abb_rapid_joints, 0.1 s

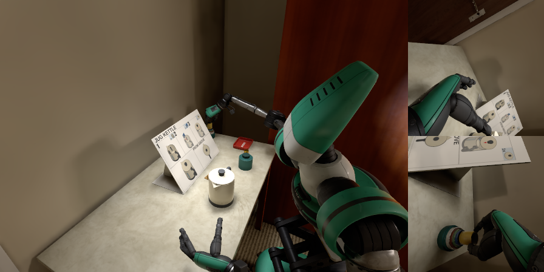R joints -13 83 50 57 100 -66 -75, 467 -757 113, 18 -40 -90, 90 43 0, 17, tips 14 23 124, 15 66 125, 7 45 62, -10 43 56, -22 42 51. L joints 10 26 12 133 81 -50 70, 504 140 173, 16 -98 13, -96 -12 27, 96, tips 15 12 123, 21 -106 124, 4 -106 125, -13 -107 122, -28 -104 102. Torso joints 114. Base. Camera 480 569 705, 2 -89 -46, -100 -1 -2
T_ROB_R: MoveAbsJ [-13.1,83.3,49.7,57.5,99.9,-65.7,-75.4], vmax, fine, tool0;
T_ROB_R: g_MoveTo 17.1;
T_ROB_R: Set_thumb [14.3,23.4,124.2];
T_ROB_R: Set_index [14.8,66.3,125.5];
T_ROB_R: Set_middle [6.8,44.8,62.4];
T_ROB_R: Set_ring [-9.9,43.0,55.6];
T_ROB_R: Set_little [-22.1,41.7,51.1];
T_ROB_L: MoveAbsJ [10.0,26.1,12.4,133.1,81.0,-50.0,70.3], vmax, fine, tool0;
T_ROB_L: g_MoveTo 96.0;
T_ROB_L: Set_thumb [15.1,12.0,123.1];
T_ROB_L: Set_index [21.1,-105.6,124.2];
T_ROB_L: Set_middle [4.0,-106.2,125.3];
T_ROB_L: Set_ring [-12.6,-106.9,121.5];
T_ROB_L: Set_little [-28.1,-104.4,102.2];
Set_torso [114.3];
Set_base [0.0,0.0,0.0];

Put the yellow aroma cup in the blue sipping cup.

T_ROB_R: MoveAbsJ [-13.2,82.8,49.3,57.8,100.0,-65.1,-75.7], vmax, fine, tool0;
T_ROB_R: g_MoveTo 2.0;
T_ROB_R: Set_thumb [16.1,38.7,120.5];
T_ROB_R: Set_index [17.1,51.2,121.3];
T_ROB_R: Set_middle [6.8,44.8,62.3];
T_ROB_R: Set_ring [-9.9,43.2,55.3];
T_ROB_R: Set_little [-21.5,40.8,51.9];
